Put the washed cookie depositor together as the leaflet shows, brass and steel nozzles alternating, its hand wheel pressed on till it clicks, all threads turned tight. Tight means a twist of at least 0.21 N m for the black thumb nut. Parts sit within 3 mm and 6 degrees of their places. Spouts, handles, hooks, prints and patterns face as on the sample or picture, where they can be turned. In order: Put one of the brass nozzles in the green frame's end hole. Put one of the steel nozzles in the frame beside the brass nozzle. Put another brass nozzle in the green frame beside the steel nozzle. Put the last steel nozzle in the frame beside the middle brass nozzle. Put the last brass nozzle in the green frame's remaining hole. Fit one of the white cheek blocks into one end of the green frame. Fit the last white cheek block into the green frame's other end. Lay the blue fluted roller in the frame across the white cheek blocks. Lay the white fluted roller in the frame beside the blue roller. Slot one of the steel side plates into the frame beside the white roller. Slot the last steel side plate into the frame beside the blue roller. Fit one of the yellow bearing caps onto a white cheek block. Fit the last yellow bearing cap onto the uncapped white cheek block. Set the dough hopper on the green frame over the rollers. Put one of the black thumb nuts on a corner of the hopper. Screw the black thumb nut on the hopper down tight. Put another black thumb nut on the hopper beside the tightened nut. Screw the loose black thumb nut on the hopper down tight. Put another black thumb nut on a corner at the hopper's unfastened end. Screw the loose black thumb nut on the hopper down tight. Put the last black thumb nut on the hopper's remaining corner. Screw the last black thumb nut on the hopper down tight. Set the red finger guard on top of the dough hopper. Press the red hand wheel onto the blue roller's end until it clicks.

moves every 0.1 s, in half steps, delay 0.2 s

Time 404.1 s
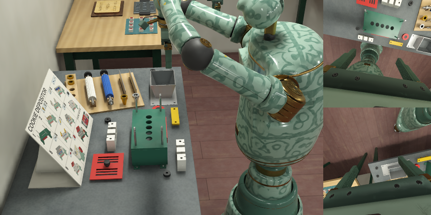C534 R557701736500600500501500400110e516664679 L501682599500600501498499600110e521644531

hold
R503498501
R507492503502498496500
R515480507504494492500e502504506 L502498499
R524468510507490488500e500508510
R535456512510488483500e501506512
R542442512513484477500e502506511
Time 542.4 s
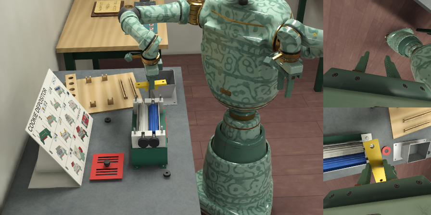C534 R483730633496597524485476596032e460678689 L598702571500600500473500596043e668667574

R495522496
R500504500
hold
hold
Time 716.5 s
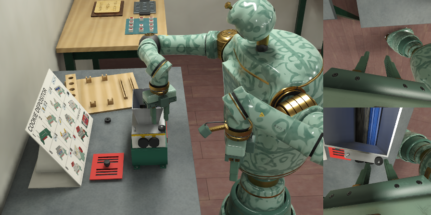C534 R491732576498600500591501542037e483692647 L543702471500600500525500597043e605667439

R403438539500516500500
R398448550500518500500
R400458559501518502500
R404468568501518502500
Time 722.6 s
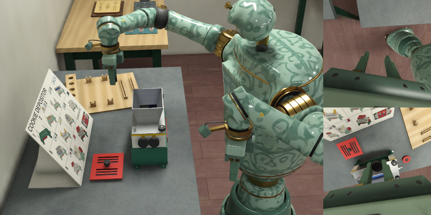C534 R448714614500600500498500600026e494672670 L543702471500600500525500597043e605667439

R515500473500412500500
R514498474500410500500
R514498474498410501500
R514500474498410501500
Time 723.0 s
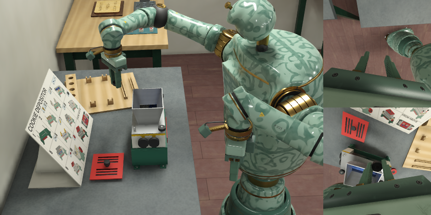C534 R451714608500600500436500577026e493670667 L543702471500600500525500597043e605667439

R515500473498410501500
R515498473500410500500
R515498473500410500500
R515500473498412501500
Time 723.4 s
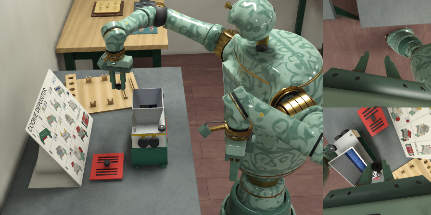C534 R454714602500600500402500519026e492667665 L543702471500600500525500597043e605667439

R517498472497412499500
R516498470497410499500
R517500469500410500500
R516500467500410500500
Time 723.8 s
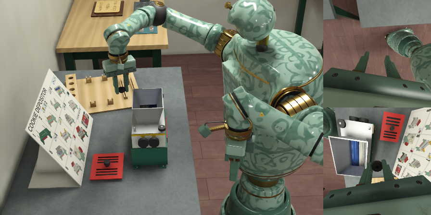C534 R457714596500600500411500454026e491665661 L543702471500600499525500597043e605667439

R518502466498410501500
R520504465498410501500
R523510460498420501500
R524520454498434501500
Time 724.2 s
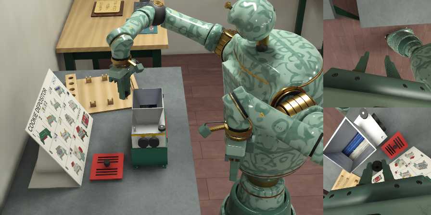C534 R461715588500600500460500408026e489663656 L543702471500600500525500597043e605667439

R525542451500456500500
R525572451
R518584463
R509576482
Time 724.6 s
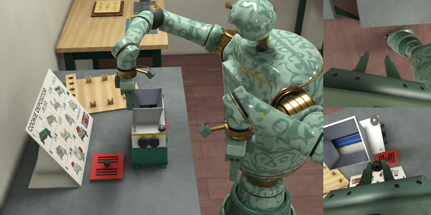C534 R466722578500600501502501400026e487664649 L543702471500600499525501597043e605667439

R504552495498500501500
R503522501
hold
hold
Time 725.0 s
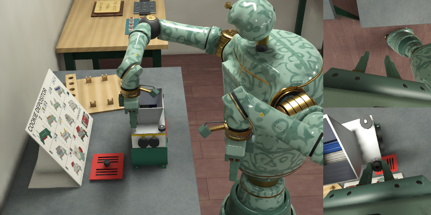C534 R468736574500600500502500400026e484672645 L543702471500600499525500597043e605667439

hold
R501506502
R504514502501498502500
R504516502
R501512502
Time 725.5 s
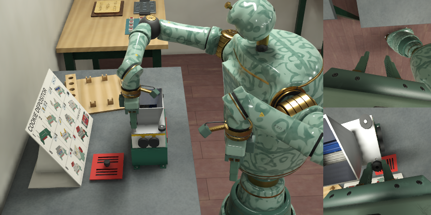C534 R468737574500600500502500400026e484672645 L543702471500600500525500597043e605667439

R498510501
R500508500
hold
hold
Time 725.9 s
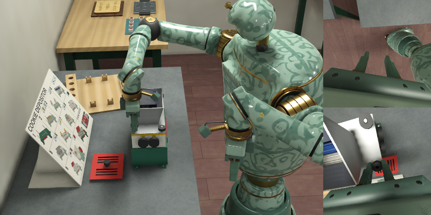C534 R468740575499600501503501400026e484674645 L543702471500600500525500597043e605667439

R501498502
hold
R501500502
R500506500
R500512500
R500512500
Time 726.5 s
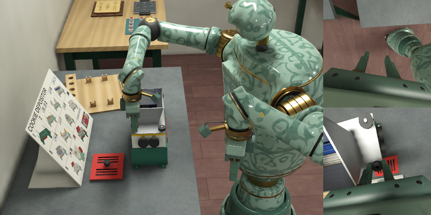C534 R468740575499600501503501400026e484674645 L543702471500600500525500597043e605667439

R501508502500508500500
R501504502500544500500
R501504502500584500500
R501504502500604500500
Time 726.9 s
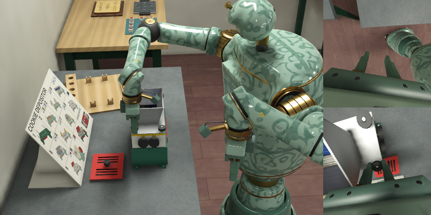C534 R468743575499600501501501400026e483675645 L543702471500600500525500597043e605667439

R501504502500608500500
R501504502500610500500
R501502502500610500500
R501502502500608500500
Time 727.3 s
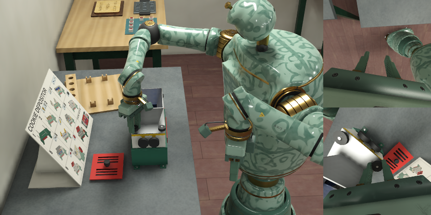C534 R468743575499600501437500423026e483678645 L543702471500600500525500597043e605667439

R502502503500608500500
R502502503500608500500
R502502503500610500500
R502502503500610500500e501530504
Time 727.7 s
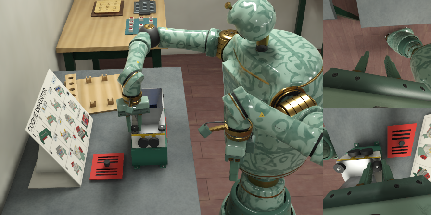C534 R468743574499600501400499492026e483682646 L543702471500600500525500597043e605667439

R502502503500608500500
R502502503500608500500
R502502503500608500500
R502502503500608500500
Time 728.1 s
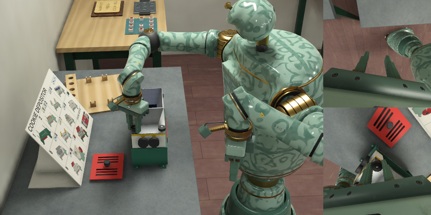C534 R468743574499600500419499559026e483687646 L543702471500600500525500597043e605667439

R502502503500608500500
R502502503500610500500
R502502503500610500500
R502502503500608500500e504534495
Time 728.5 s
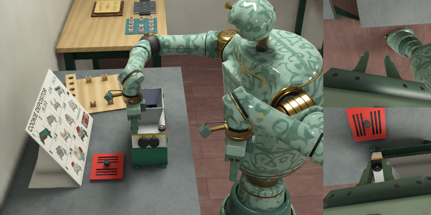C534 R468743574499600500497500600026e483692646 L543702471500600500525500597043e605667439

R502502503500608500500
R502502503500608500500
R502502503500608500500e502516499
R501502502500610500500e500502500
